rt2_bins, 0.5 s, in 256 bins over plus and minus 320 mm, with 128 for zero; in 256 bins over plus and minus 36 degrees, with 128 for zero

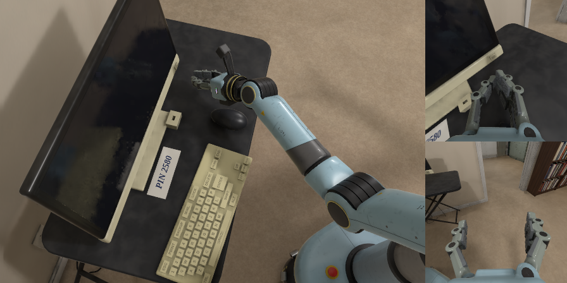R 457 -418 159, 86 35 -38, 38 -92 2, 104. L 709 320 77, 79 28 -55, 13 -95 -29, 0. Camera 198 608 922, 35 -25 -90, -52 -86 3

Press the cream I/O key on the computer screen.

0 128 128 128 128 128 128 0 146 128 125 133 119 119 255
